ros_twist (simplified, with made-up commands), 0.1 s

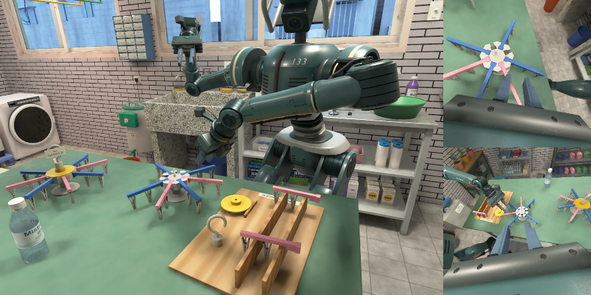R 310 -289 391, 56 56 -61, 71 -71 0, 30. L 444 -40 128, 2 -62 -78, -100 -3 0, 26. Base. Camera 896 559 462, -61 -70 -37, -74 67 -4

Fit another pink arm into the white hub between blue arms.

right_twist: {linear: {x: 0.000, y: 0.000, z: 0.000}, angular: {x: 0.00, y: 0.00, z: 0.00}}
right_gripper: {position: 0.030}
left_twist: {linear: {x: -0.105, y: 0.208, z: 0.018}, angular: {x: 0.17, y: 0.01, z: 0.23}}
left_gripper: {position: 0.026}
cmd_vel: {linear: {x: 0.000, y: 0.000}, angular: {z: 0.00}}
